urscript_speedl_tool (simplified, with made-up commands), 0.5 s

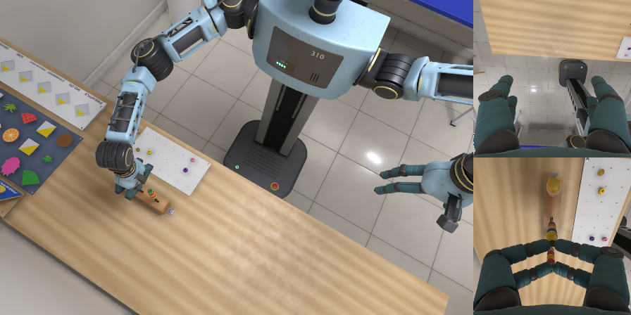R -250 906 273, 0 100 0, 46 0 89, 4, tips 19 -9 110, 19 10 110, -19 9 109, -19 -9 109. L 387 560 148, 0 100 0, -89 0 46, 112, tips 19 66 131, 19 -66 131, -19 -66 131, -19 66 131. Base. Camera 1078, 6 93 37, 100 -6 0

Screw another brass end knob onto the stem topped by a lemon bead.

right: speedl(in_tool([0.014, -0.032, 0.000, 0.00, 0.00, 1.81]), a=5)
right: rq_move(255)
right: set_thumb([0.000, 0.004, -0.003])
right: set_index([0.000, -0.005, -0.005])
right: set_middle([0.000, -0.005, -0.005])
right: set_ring([0.000, 0.003, -0.005])
left: speedl(in_tool([0.000, 0.000, 0.000, 0.00, 0.00, 0.00]), a=5)
left: rq_move(0)
left: set_thumb([0.000, 0.000, 0.000])
left: set_index([0.000, 0.000, 0.000])
left: set_middle([0.000, 0.000, 0.000])
left: set_ring([0.000, 0.000, 0.000])
set_base([0.000, 0.000, 0.000])
